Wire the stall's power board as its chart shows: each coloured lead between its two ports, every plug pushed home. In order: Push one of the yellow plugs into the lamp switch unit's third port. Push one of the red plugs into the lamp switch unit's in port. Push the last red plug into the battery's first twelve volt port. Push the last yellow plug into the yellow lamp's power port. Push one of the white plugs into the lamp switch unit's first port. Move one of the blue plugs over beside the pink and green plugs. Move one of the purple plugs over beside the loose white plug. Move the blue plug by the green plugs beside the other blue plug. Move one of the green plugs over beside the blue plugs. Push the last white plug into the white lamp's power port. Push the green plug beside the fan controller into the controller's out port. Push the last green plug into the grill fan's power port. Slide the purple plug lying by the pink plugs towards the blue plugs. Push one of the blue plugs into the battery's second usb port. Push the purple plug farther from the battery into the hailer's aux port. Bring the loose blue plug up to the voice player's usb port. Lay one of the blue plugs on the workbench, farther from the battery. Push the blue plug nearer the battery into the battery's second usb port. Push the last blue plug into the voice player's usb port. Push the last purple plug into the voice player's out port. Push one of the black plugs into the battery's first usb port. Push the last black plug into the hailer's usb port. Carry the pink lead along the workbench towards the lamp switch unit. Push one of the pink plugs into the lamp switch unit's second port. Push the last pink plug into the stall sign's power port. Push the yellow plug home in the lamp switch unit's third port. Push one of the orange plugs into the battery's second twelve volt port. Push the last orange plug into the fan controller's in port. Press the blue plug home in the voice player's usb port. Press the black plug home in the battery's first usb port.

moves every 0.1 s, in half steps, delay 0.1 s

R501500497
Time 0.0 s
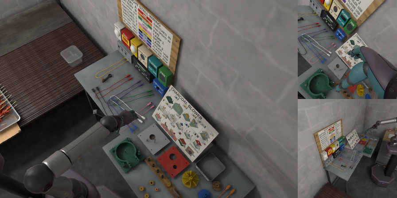C560 R474817389500600500557500582096t515488623i521606624m504606625r487607622l472604602e408740299

B501502499
B503506498
B506513496
B509520494
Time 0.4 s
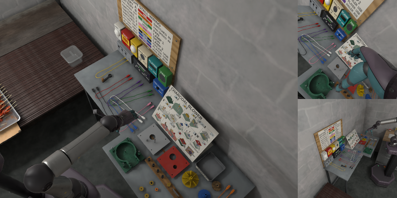C560 R474817390500600500557500582096t515488623i521606624m504606625r487607622l472604602e408740299

B512526492
B515532491
B518538489
B521544487
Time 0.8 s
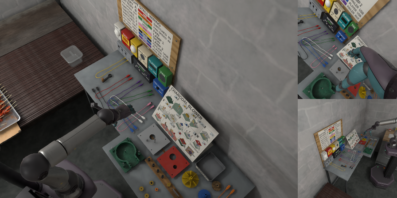C560 R470817399500600500559500581096t515488623i521606624m504606625r487607622l472604602e402740309

B523548485
B525552484
B527556483
B529560482
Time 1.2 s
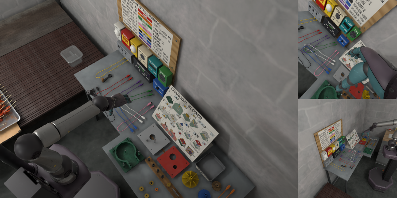C560 R463817416500600500562500578096t515488623i521606624m504606625r487607622l472604602e392740328

B530563481
B531565480
B532567479
B532568479
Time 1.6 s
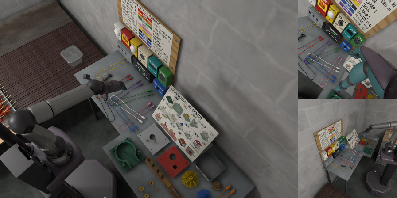C560 R456817439500600500567500574096t515488623i521606624m504606625r487607622l472604602e380740354

B532568479
R499498498 B532567480
B532566480
B532565480
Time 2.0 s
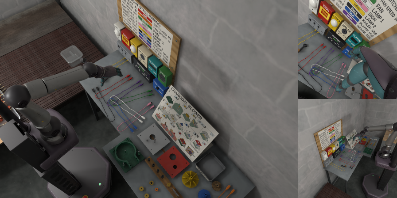C560 R449817463500600500571500570096t515488623i521606624m504606625r487607622l472604602e368740383

B530563481
B529559482
B527556483
B525552484
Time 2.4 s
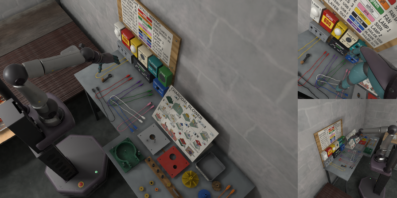C560 R444817485500600500575500566096t515488623i521606624m504606625r487607622l472604602e359740410

B522548486
B520542487
B517537489
B515531490
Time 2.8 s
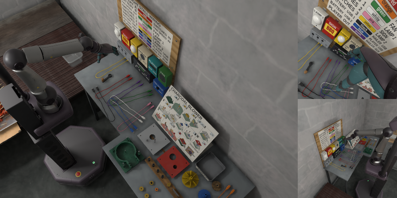C560 R441817502500600500578500563096t515488623i521606624m504606625r487607622l472604602e353740432

B512525492
B509519494
B505512497
B502506498
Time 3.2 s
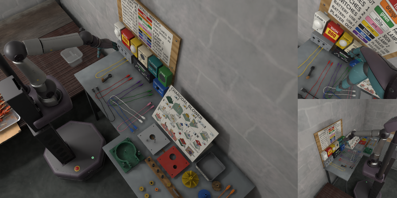C560 R441817511500600500579500561096t515488623i521606624m504606625r487607622l472604602e350740444

hold
hold
hold
hold
